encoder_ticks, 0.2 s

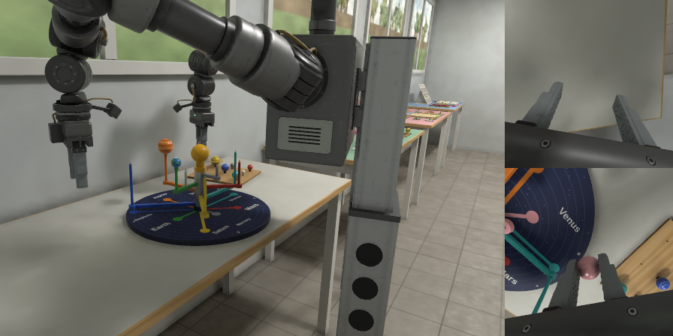R joints 109 35 -117 113 -70 9 -62, 489 -257 182, 0 -1 -100, 75 -66 1, 25. L joints 125 48 -131 114 -69 16 -159, 474 371 231, 0 0 -100, -77 64 0, 65. Torso joints 720. Base. Camera -93 995 469, 29 -92 -26, -95 -30 3
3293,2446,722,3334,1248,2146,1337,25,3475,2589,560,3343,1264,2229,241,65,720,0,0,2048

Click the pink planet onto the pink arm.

3311,2372,766,3379,1241,2176,1465,14,3473,2589,560,3343,1266,2228,241,65,721,0,0,2048
